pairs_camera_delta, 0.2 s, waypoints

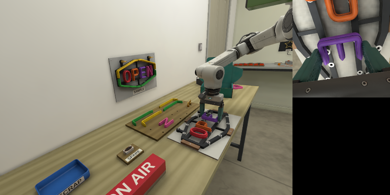R 342 96 718, 10 94 33, -72 -16 67, 79. Base. Camera 396, -9 -94 -33

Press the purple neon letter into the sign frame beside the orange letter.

position x=-1 y=+0 z=+1 grip=-10
